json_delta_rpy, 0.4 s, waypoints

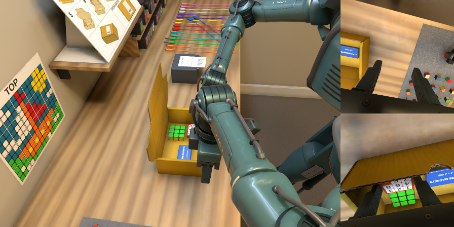R 443 -91 824, 26 2 -97, -6 100 0, 57. L 383 184 988, 6 0 -100, -2 100 0, 55. Base. Camera 359 587 1553, 18 -70 -69, -98 -18 -6

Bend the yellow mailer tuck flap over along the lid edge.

{"right": {"position": {"x": 0.2, "y": 0.1, "z": -26.2}, "rotation": {"roll": 0.1, "pitch": -0.1, "yaw": 0.0}, "grip": 0.51}, "left": {"position": {"x": 54.2, "y": -25.9, "z": 74.0}, "rotation": {"roll": 0.3, "pitch": -4.6, "yaw": 1.4}}, "base": {"forward": 0.0, "left": -0.2, "turn_left": 0.0}}
